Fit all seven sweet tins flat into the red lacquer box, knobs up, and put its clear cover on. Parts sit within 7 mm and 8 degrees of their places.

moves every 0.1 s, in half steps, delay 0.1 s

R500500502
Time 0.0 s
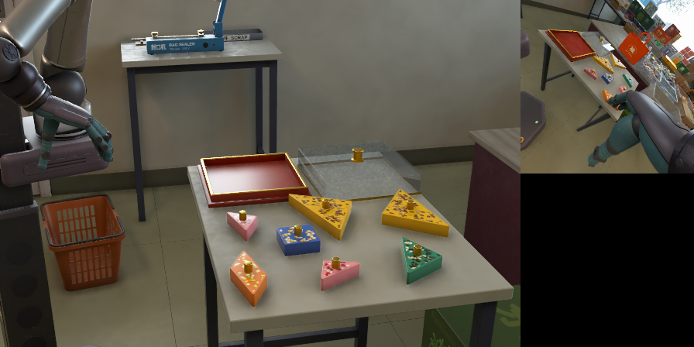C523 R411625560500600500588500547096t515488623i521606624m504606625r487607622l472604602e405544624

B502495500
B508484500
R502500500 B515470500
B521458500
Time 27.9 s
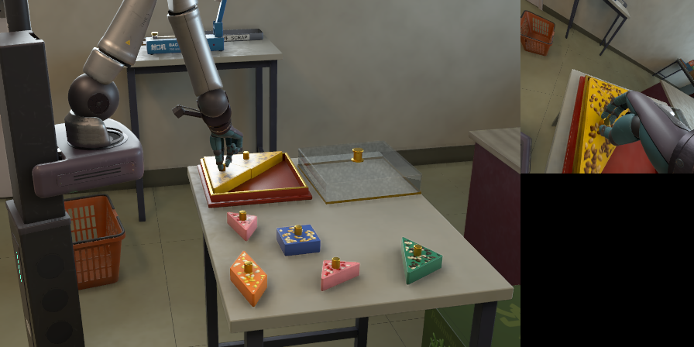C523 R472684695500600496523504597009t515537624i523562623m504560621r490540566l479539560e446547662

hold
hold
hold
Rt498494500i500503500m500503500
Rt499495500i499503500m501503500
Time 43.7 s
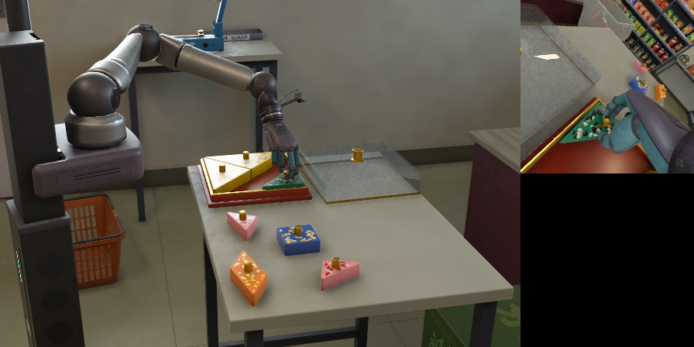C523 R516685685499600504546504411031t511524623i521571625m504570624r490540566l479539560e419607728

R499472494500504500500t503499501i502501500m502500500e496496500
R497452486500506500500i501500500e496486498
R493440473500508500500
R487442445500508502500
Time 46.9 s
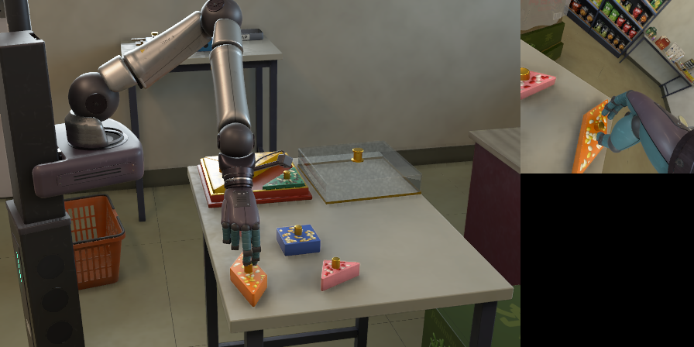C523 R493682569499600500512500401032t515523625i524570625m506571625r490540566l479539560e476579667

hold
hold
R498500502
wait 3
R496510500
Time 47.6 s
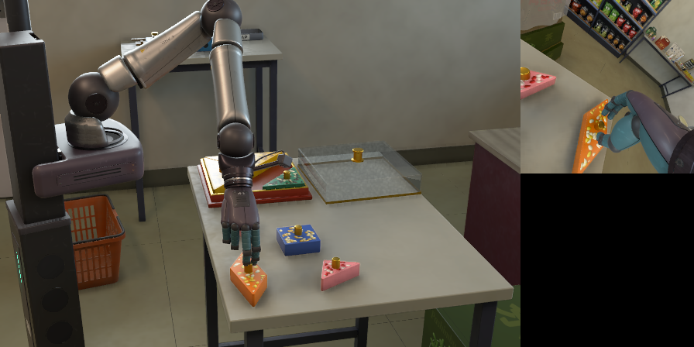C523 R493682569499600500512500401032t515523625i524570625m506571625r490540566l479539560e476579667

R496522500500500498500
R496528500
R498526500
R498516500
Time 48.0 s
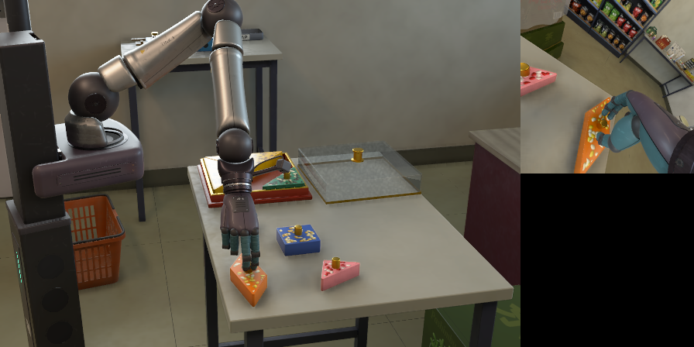C523 R493686570500600500512500401032t515523625i524570625m506571625r490540566l479539560e476579665

hold
hold
hold
Rt500505501i498497501m498497501
Rt501510499i499494498m498494498
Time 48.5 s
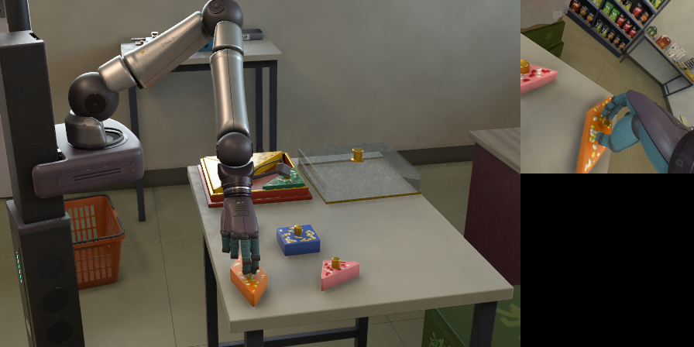C523 R493688570500600500512500401032t515523625i524570625m506571625r490540566l479539560e477579663

Rt501510499i499494499m498494498
Rt501512498i500494499m499494498
Rt501510498i499494498m500494497
Rt501510498i499494498m500494497
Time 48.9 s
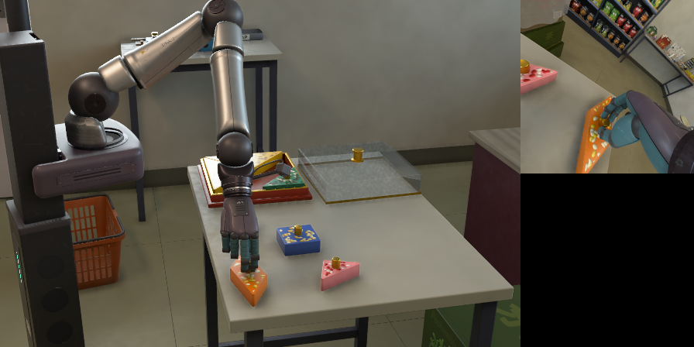C523 R493688570500600500512500401013t516535624i523563625m504563624r490540566l479539560e477579663

Rt501511497i499494498m500494497
Rt501512497i499494498m500494497
Rt500512497
Rt500512496
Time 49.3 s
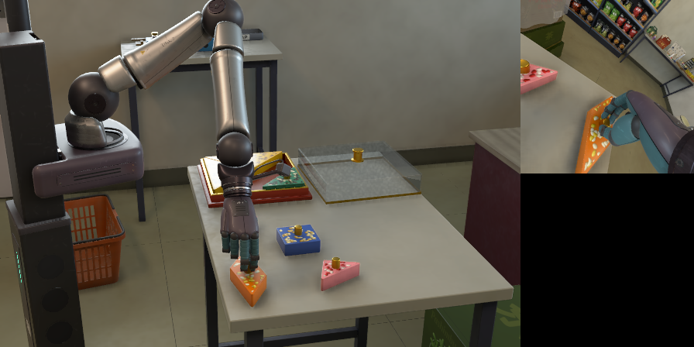C523 R493688570500600500512500401009t516537624i522563624m504561622r490540566l479539560e477579663

Rt499513496
hold
hold
R498492502
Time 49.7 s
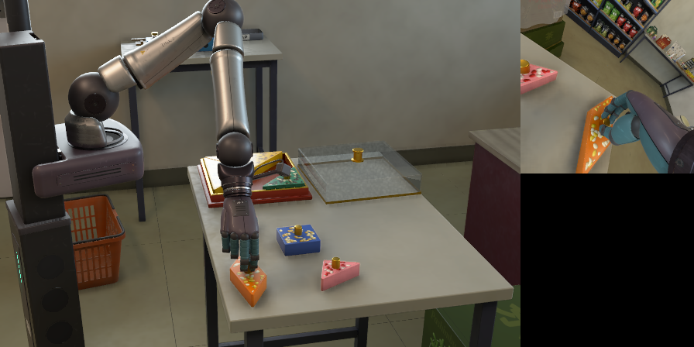C523 R493688570500600500512500401009t515538624i522563624m504561622r490540566l479539560e477579663

R499484510
R503474530500502500500
R507466556500504500500
R513462587500506500500
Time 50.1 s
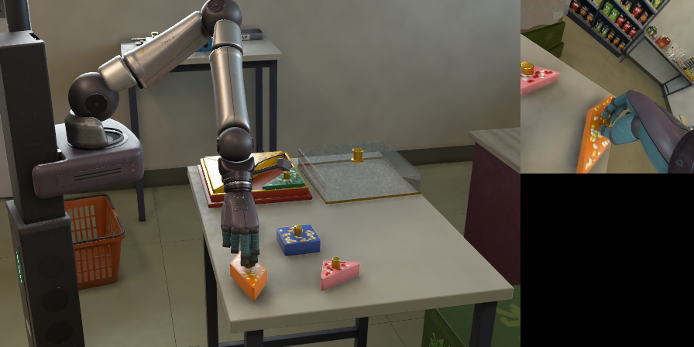C523 R493685573500600500512500401009t515538624i522563624m504561622r490540566l479539560e476579667

R515458611500506500500e442550650
R514458625502506500500e426552652
R517458631502506500500e413550641
R517458631502508500500
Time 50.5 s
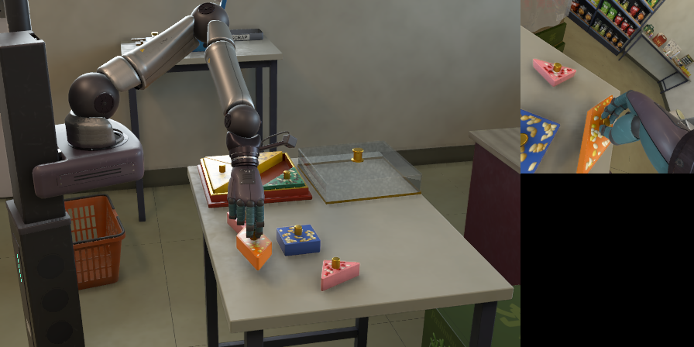C523 R496678592500600501508501400009t515538624i522563624m504561622r490540566l479539560e467587691

R519460631
R519464631500506500500
R519466633500506500500
R519468633502506500500e410536563
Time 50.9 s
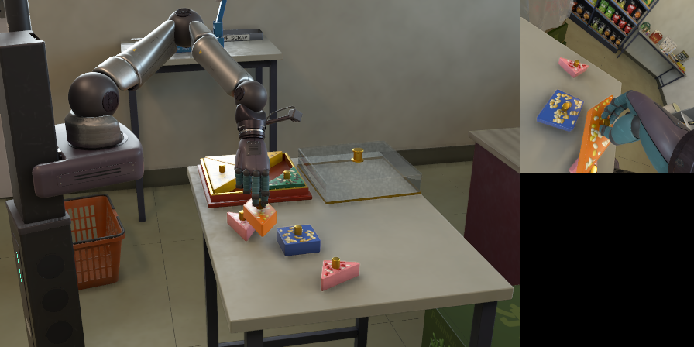C523 R500671616501600500504500400009t515538624i522563624m504561622r490540566l479539560e450594712

R521468631502506500500
R521470631502506502500
R521472631502506502500
R519474631502506502500
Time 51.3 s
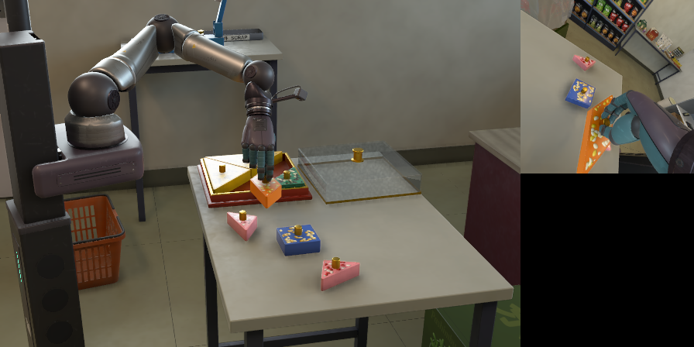C523 R503665640501600501500501400009t515538624i522563624m504561622r490540566l479539560e434600722

R519478629502506500500e452516519
R521480629502506500500e463516514
R521486631502506500500e471516511
R521492631502506502500e481516508
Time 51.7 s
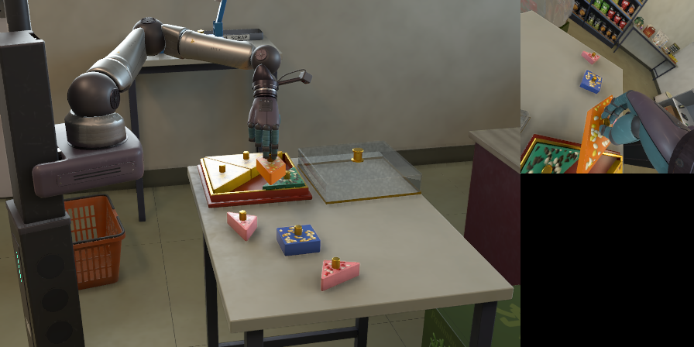C523 R506661663501600501496501400009t515538624i522563624m504561622r490540566l479539560e424603726

R519500631502506502500
R519510629504506500500
R519522629504506500500
R520538625502506500500e514530501
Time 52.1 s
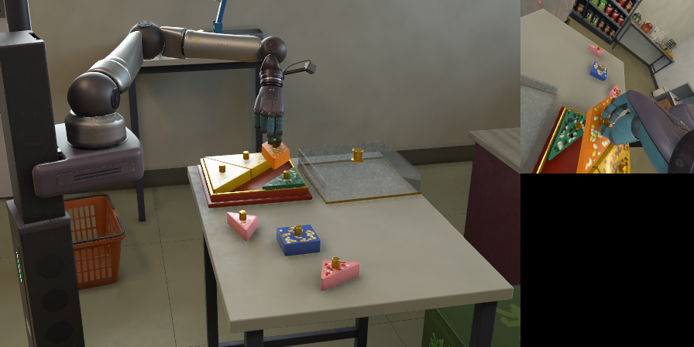C523 R510662687501600501492501400009t515538624i522563624m504561622r490540566l479539560e421606727

R519552617502506502500e526542499
R516558599502506502500e526540497
R512552577
R507538550502504500500
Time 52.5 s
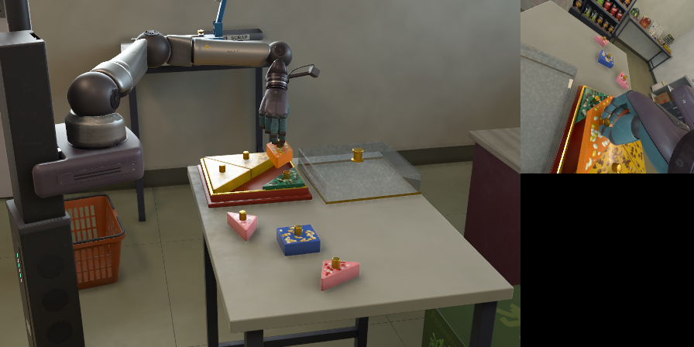C523 R513671707500600501489501401009t515538624i522563624m504561622r490540566l479539560e424612727

R503522526
R501510510
hold
R500498498502500500500
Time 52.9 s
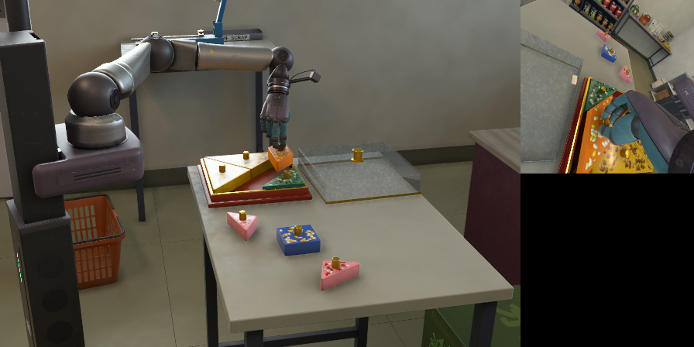C523 R513675713500600502487502401009t515538624i522563624m504561622r490540566l479539560e426615727

hold
hold
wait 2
R502498496
R501498494
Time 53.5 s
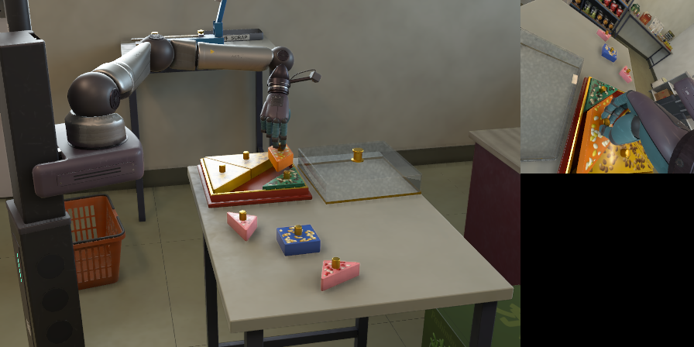C523 R513675713500600502487503401009t515538624i522563624m504561622r490540566l479539560e427614727

hold
hold
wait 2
R498502500502502498500
R498506500504502498500
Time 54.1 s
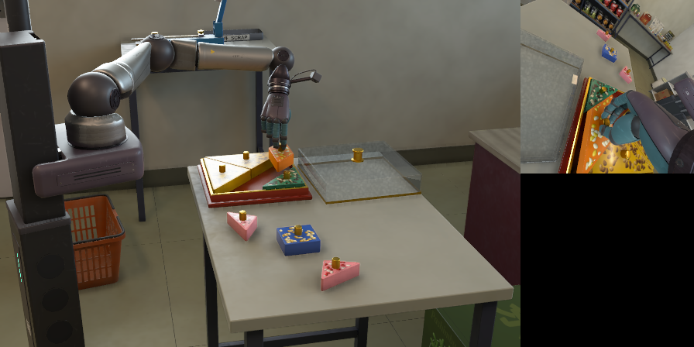C523 R514675712500600503487503401009t515538624i522563624m504561622r490540566l479539560e427614726

R498510500
R500510498502502500500
R500510498
R500510496
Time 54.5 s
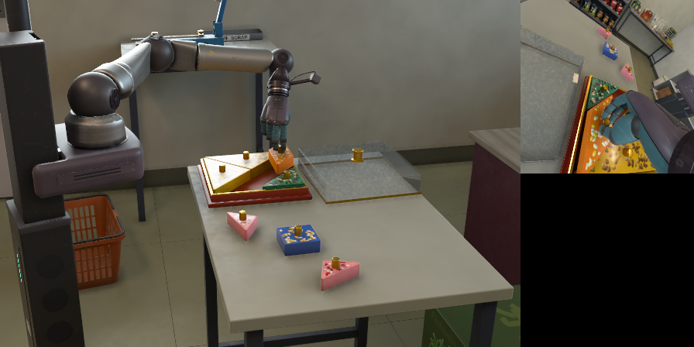C523 R514677713501600504486504401009t515538624i522563624m504561622r490540566l479539560e427615727

R500510498
R500510498
R500510498
R500510496
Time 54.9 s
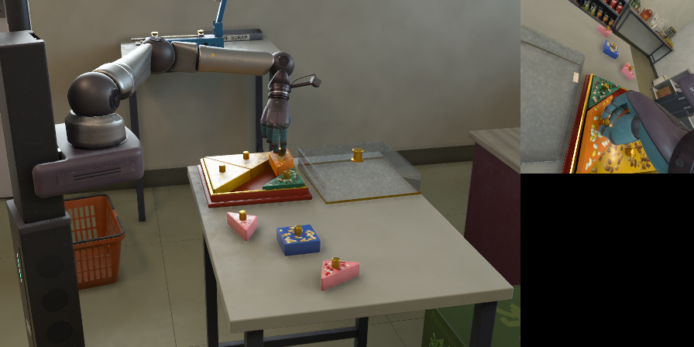C523 R514679713501600504486504401009t515538624i522563624m504561622r490540566l479539560e427616726

R500510496
R500510498
R500510498
R500510498
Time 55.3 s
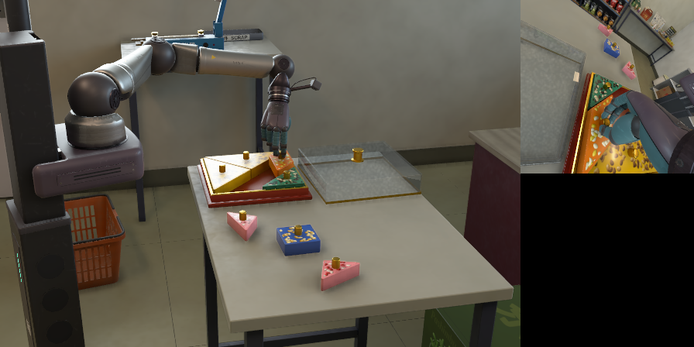C523 R514681713501600504485504401009t515538624i522563624m504561622r490540566l479539560e427616726

R500510498
R500510498
R500510498
R500510498
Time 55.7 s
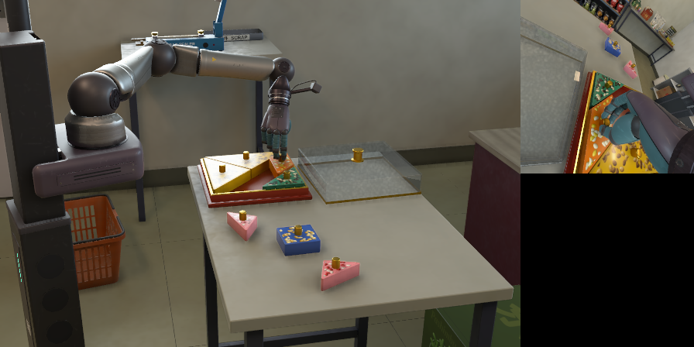C523 R514683713501600504486504401009t515538624i522563624m504561622r490540566l479539560e428617726

hold
hold
hold
Rt498495500i500503500m500503500
Rt499496499i499503499m501503499
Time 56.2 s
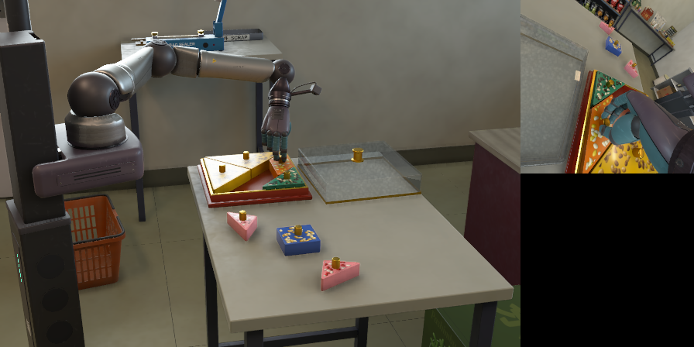C523 R514684713501600504486504401009t515538624i522563624m504561622r490540566l479539560e428618726

Rt500497499
Rt500495499i499503499m501503499
Rt498492500i500504500m500503499
Rt497491501i501505501m499506502
